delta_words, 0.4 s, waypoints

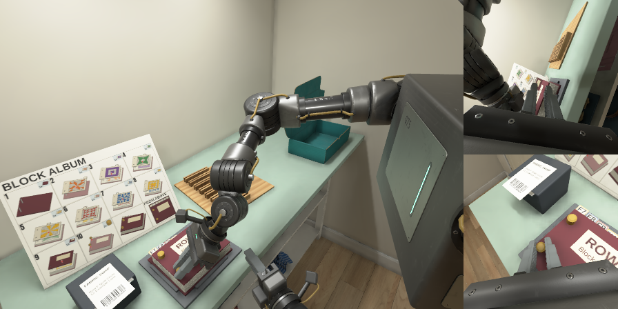R -158 558 408, -65 73 -21, -30 1 95, 17. L 20 548 432, -48 -5 88, 11 99 11, 14. Base. Camera 620, -2 50 87, 100 5 0

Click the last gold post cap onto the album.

R right 1 up 1 tipaway 0 open 20 L right 0 B500500500
